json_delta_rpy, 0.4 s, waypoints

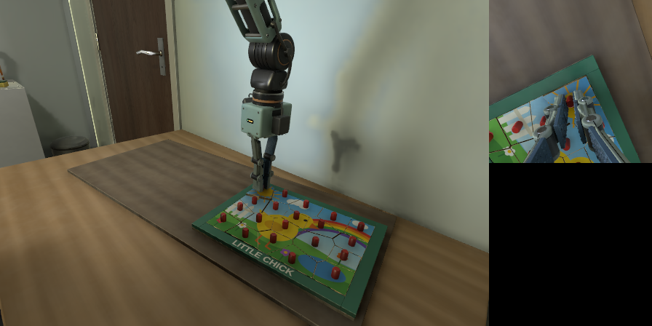R 595 -64 774, 0 0 -100, 100 -6 0, 11. Base. Camera 168 -403 1061, 67 62 -41, 69 -72 4

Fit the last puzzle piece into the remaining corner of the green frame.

{"arm": {"position": {"x": 0.1, "y": -0.5, "z": -5.1}, "grip": 0.00}, "base": {"forward": -0.1, "left": 0.0, "turn_left": 0.0}}
